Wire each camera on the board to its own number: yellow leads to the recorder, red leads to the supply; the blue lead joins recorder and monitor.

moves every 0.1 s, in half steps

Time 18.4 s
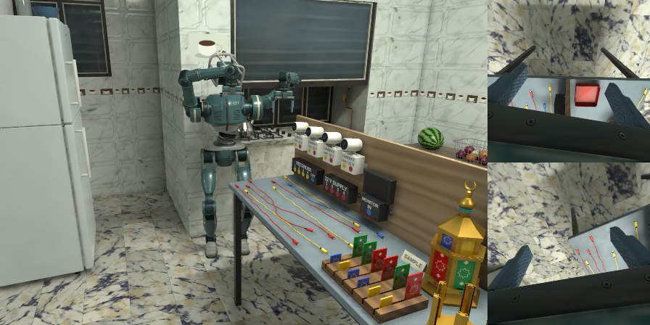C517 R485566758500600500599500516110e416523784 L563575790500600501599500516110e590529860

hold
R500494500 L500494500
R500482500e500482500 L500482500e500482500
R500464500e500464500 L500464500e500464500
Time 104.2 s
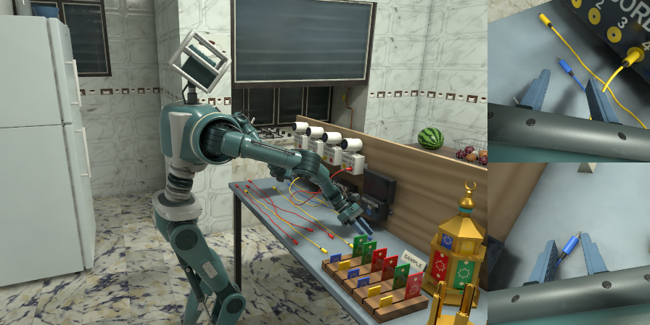C517 R622660548556561445430500429034e554581531 L560651686537562569588500452051e495573690

R498508502500550500500
R496510501500532500500
R498508500500514500467
hold
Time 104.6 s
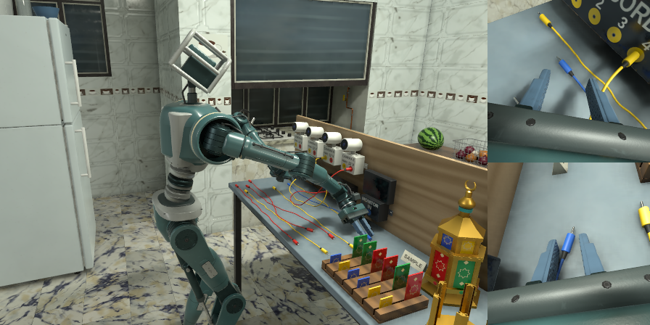C517 R621661548540561431414499449026e553587543 L560651686537562569588500452051e495573690

hold
hold
hold
hold
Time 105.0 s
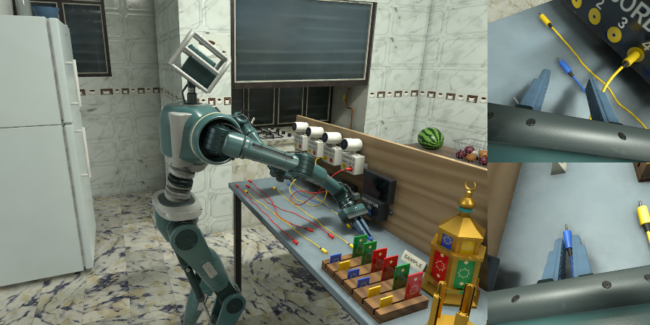C517 R621661548540561431414499449011e553587544 L560651686537562569588500452051e495573690

hold
hold
L505504507500496500500
L508508518500490500493
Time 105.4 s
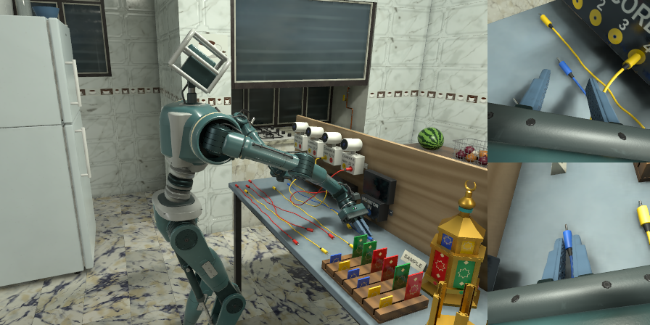C517 R621661548540561431414499449011e553587544 L560651687536562570589500454051e495573689

L516516530500484500500
L520524539500480500492
L520532539500484500500
L516536532500492500500
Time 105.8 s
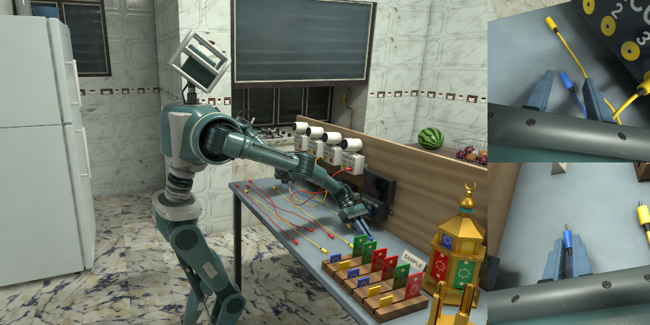C517 R621661548540561431414499449011e553587544 L564657695527562574594500466042e497578686

L508532518500498500500
L504524509
L502518502
L502510500500500500460
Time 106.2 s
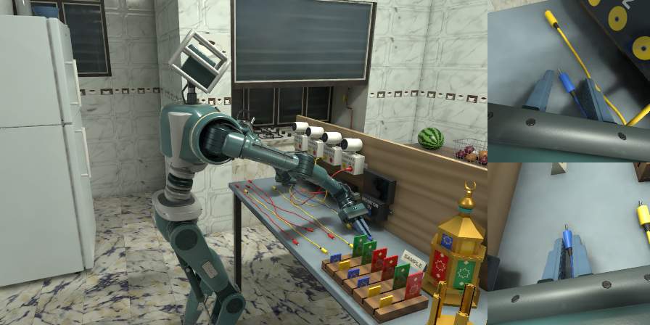C517 R621661548540561431414499449011e553587544 L565661697527561574594500466042e497582684

R501506506 L502506500500500500460
R500506510 L502506500500500500460
R499506514 L502506500498500500466
R499508512
